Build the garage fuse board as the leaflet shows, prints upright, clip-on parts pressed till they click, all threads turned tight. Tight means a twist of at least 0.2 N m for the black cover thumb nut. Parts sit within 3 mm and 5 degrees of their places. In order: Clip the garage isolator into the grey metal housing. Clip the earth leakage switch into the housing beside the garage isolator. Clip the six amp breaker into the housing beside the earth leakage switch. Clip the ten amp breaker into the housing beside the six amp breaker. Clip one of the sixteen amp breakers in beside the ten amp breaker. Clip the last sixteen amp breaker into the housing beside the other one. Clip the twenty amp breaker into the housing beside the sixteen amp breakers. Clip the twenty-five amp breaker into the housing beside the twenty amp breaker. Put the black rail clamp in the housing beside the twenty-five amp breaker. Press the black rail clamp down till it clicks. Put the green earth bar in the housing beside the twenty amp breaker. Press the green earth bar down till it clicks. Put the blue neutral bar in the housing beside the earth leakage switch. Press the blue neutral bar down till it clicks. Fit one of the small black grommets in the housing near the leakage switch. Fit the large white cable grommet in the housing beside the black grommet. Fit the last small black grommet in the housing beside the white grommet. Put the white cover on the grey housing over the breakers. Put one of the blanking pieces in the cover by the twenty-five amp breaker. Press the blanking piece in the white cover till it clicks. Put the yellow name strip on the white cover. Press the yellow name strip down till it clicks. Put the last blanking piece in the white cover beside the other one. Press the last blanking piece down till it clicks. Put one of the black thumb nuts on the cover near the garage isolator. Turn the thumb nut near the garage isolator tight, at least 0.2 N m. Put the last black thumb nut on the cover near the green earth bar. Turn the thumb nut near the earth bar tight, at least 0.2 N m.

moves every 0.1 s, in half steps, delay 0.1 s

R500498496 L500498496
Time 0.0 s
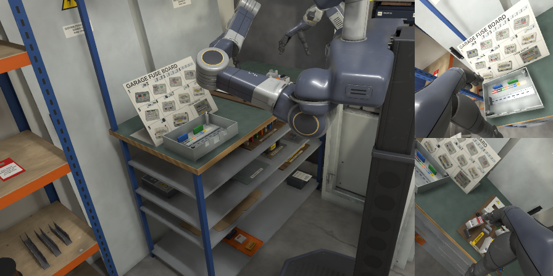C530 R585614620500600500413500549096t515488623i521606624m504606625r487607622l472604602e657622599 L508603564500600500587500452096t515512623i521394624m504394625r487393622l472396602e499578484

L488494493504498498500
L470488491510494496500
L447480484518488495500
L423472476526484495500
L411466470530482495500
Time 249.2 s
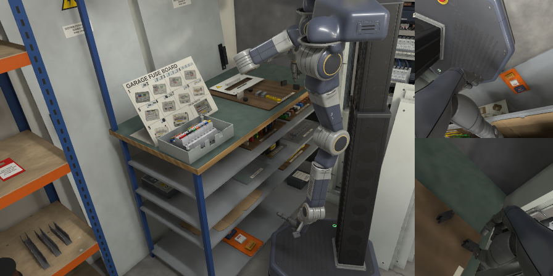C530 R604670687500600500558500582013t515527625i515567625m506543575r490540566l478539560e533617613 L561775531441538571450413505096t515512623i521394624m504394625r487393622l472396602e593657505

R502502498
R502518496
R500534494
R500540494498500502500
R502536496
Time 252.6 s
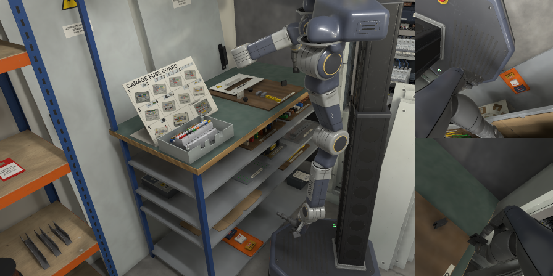C530 R604653686500600500558500582001t515535624i516559626m507544567r490541559l479540553e531611616 L561775531441538572451413505096t515512623i521394624m504394625r487393622l472396602e592656505

R502404498m500501498r500501499l500501499e491448526
R502404498e493446526
R502404498e497444526
R502404498e495444522
R493410488500496500500
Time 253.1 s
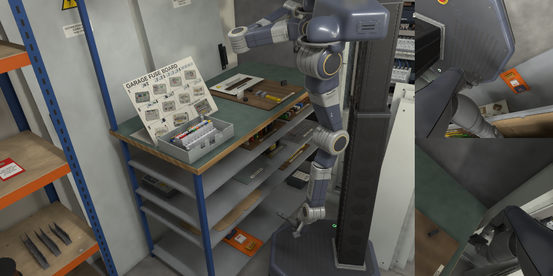C530 R604626686500600500558500582001t515535624i516559626m507545564r490542558l478541552e529596623 L561775531441538571451413505096t515512623i521394624m504394625r487393622l472396602e592656505

R475420469500490500500
R456442448500486500500
R441470429500480500500
R434490419500476500500e483514385
R432498417500476500500
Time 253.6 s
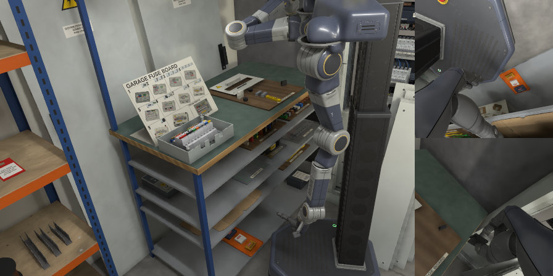C530 R593611673500600500547500588001t515535624i516559626m507545564r490542558l478541552e525588613 L561775531441538571450413505096t515512623i521394624m504394625r487393622l472396602e593657505

R434502417498476500500
R434502419498476502500
R432500419498476502500
R430500419498476500500
R430502419500476500500
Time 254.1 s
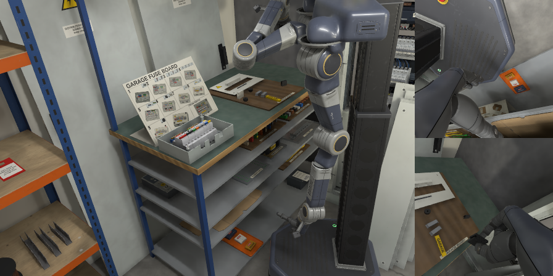C530 R573610651500600500525500597001t515535624i516559626m507545564r490542558l478541552e529599578 L561776530441538571450413505096t515512623i521394624m504394625r487393622l472396602e593657505

R432502419500476500500e581554396
R432500419498478500500e591526390
R432500421498476500500e597506398
R432500421498476500500e598500412
R432500419498476502500e593498432
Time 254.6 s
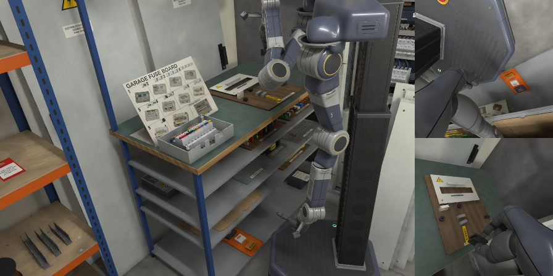C530 R554611628501600500503500600001t515535624i516559626m507545564r490542558l478541552e552611548 L561776530441538571450413505096t515512623i521394624m504394625r487393622l472396602e592656505

R430500421498476502500e585490444
R432500421500476500500e570494461
R432500421500476500500e559492471
R432500423498476502500e549484474
R434498421498478502500e535486484
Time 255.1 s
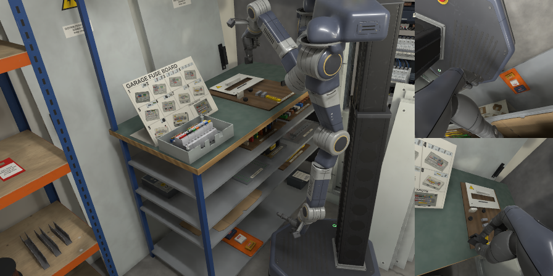C530 R532611604500600500478500598001t515535624i516559626m507545564r490542558l478541552e576609533 L561775530441538571450413505096t515512623i521394624m504394625r487393622l472396602e593656505

R434500421500478500500e522494491
R432500421500476500500
R432498421498476502500
R434498423498476502500
R434498423498476502500e496484496
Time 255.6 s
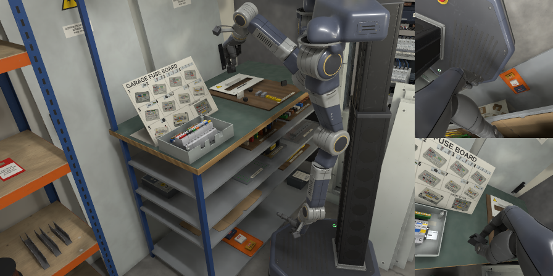C530 R514611583501600500459500591001t515535624i516559626m507545564r490542558l478541552e579608531 L561776530441538571450413505096t515512623i521394624m504394625r487393622l472396602e593657505

R432498423498476502500e492478496
R432500423500476500500e486480497
R434500423500476500500e478480501
R432498423498478502500e478476501
R433504425498478502500
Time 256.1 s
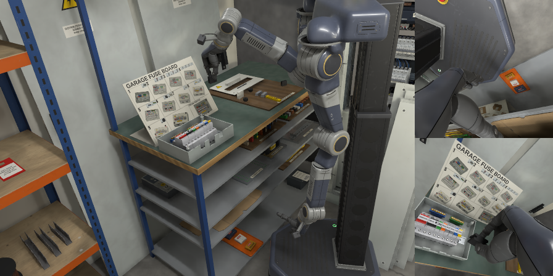C530 R494611561501600500440500580001t515535624i516559626m507545564r490542558l478541552e576602531 L561776530441538572450413505096t515512623i521394624m504394625r487393622l472396602e593657505

R437514429498478502500
R449534444500482502500
R468562466500488502500
R487580485
R498584498498498502500
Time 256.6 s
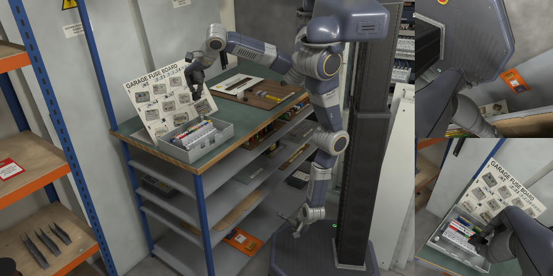C530 R480622545501600500428500569001t515535624i516559626m507545564r490542558l478541552e570602533 L561776530441538571450413505096t515512623i521394624m504394625r487393622l472396602e592656505

R502584502
R504586504
R502586502
R502584502
R504574502e511530513
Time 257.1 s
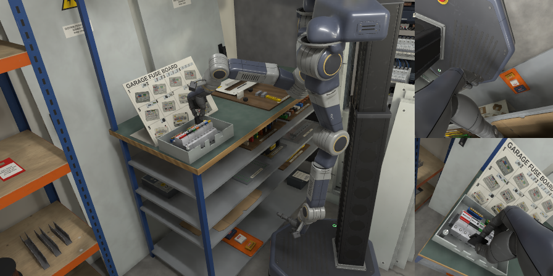C530 R480648545500600500427501569001t515535624i516559626m507545564r490542558l478541552e575618538 L561776530441538571450413505096t515512623i521394624m504394625r487393622l472396602e592656505

R504556502e510520508
R502534502
R502514502
hold
hold
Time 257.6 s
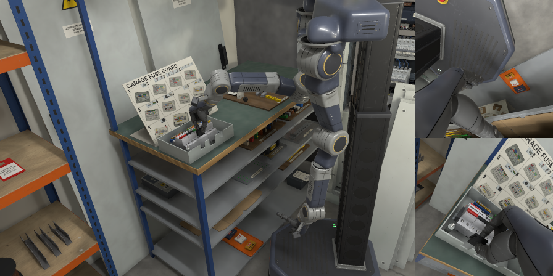C530 R480657545500600500427500569001t515535624i516559626m507545564r490542558l478541552e576622539 L561776530441538571450413505096t515512623i521394624m504394625r487393622l472396602e592656505

hold
hold
Rt502508498
R502498504
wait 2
R504498502
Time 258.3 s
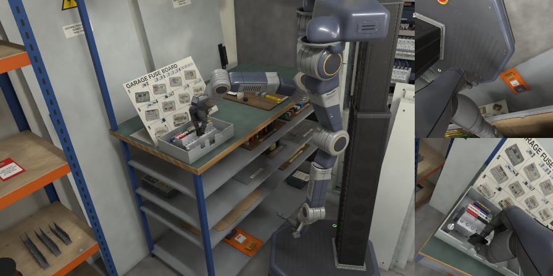C530 R480657546500600500427500569001t516535625i516559626m507545564r490542558l478541552e576622539 L561776530441538571450413505096t515512623i521394624m504394625r487393622l472396602e592656505

hold
R504502502
R504520502502496502500
R506538504502492502500
R504538504502494502500
R502530502
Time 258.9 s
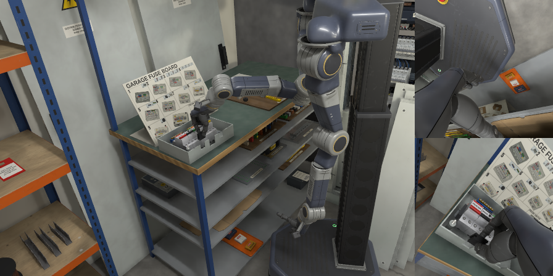C530 R481663546499600501425499566001t516535625i516559626m507545564r490542558l478541552e578625541 L561776530441538571450413505096t515512623i521394624m504394625r487393622l472396602e592656505

R502524500
R502520502
R502524502
R504528502
R504526502e504506502
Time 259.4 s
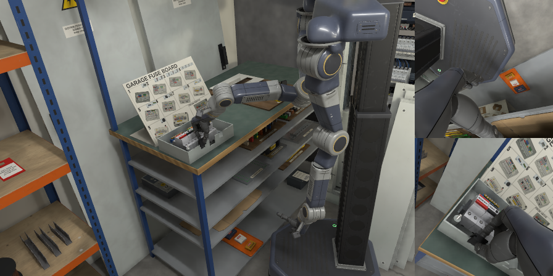C530 R480670546499600501425498566001t516535625i516559626m507545564r490542558l478541552e578628543 L561776530441538571450413505096t515512623i521394624m504394625r487393622l472396602e592656505

R502524502
R502514500
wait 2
Rt500504499i501496499
R502498502t500499500i500499500
R502496502t500498500i500501500
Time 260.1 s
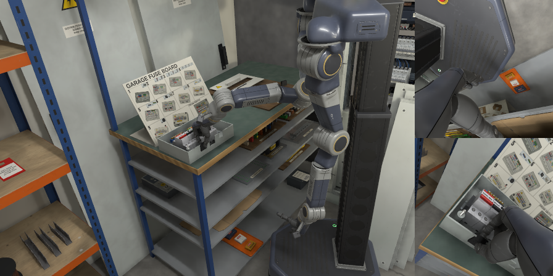C530 R480674546499600501425498566002t516535625i516560626m507545564r490542558l478541552e579629544 L561776530441538571450413505096t515512623i521394624m504394625r487393622l472396602e593657505

R502492502t500497500i499503500
R502474502t500497500i499504500
R504454504t500493500i499507500m500500502r500500502l500500502
R511436521m500499505r500499504l500500503
R518432541t499496499i500504499m500500504l501498505
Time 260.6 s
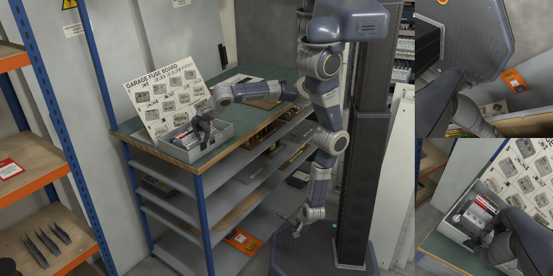C530 R481667547499600501425499566011t516529625i515565626m507545566r490542559l478541553e579628543 L561776530441538571450413505096t515512623i521394624m504394625r487393622l472396602e593657505

R525452567i500501499m500499506r499500504e518500495
R532478588t499500500m500499505l500499503
R535494598r500500502l500500502
R537498600m499500502r500500502
R537498600500502500500e513522517
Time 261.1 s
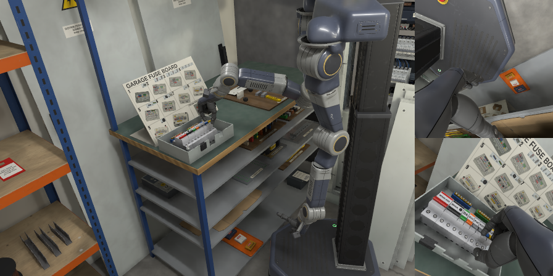C530 R490659571499600501425499566014t515526624i515567625m507543573r490541564l479539559e584632545 L561776530441538571450413505096t515512623i521394624m504394625r487393622l472396602e592656505

R537498598r500499501e507518514
R537500598r500499501e501520518
R537500600
R535498600
R535500598500502498500
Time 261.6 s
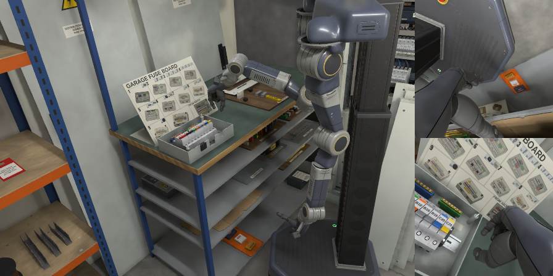C530 R499658596499600501425499567014t515526625i515568625m506543574r490540566l479539559e585637549 L561776530441538571450413505096t515512623i521394624m504394625r487393622l472396602e593657505

R537500598
R537498598
R537498598e467510526
R537500598500502500500
R535500598
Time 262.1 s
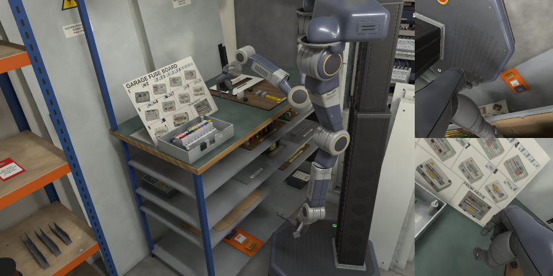C530 R508658623500600501426499567014t515526625i515568625m506543574r490540566l479539559e579641556 L561776530441538571450413505096t515512623i521394624m504394625r487393622l472396602e593657505

R535500598
R537498598
R537498598500502500500
R538500596e441494557
R536500596e443490563
